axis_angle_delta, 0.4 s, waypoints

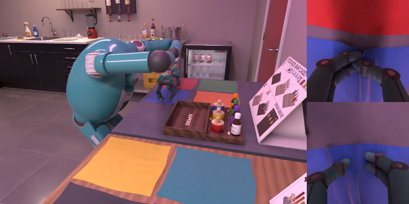R 353 13 17, -1 0 -100, -100 0 1, 25, tips 0 -22 146, 12 19 147, -12 21 147. L 346 200 12, -2 0 -100, 100 0 -2, 0, tips 0 -2 137, 12 -2 141, -12 -1 141. Base. Camera 665 -1117 485, -30 87 -38, 95 32 -2

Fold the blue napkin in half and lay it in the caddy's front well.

right position: 0.0 0.0 0.0; rotation: -0.05 1.00 -0.02 0.1; gripper: 0.8; thumb: 0.0 1.0 0.0; index: 0.0 -0.9 0.0; middle: 0.0 -0.8 0.0
left position: 0.0 0.0 0.0; thumb: 0.0 0.8 0.9; index: 0.0 -0.2 0.5; middle: 0.0 -0.2 0.6
base: 0.0 0.0 0.0
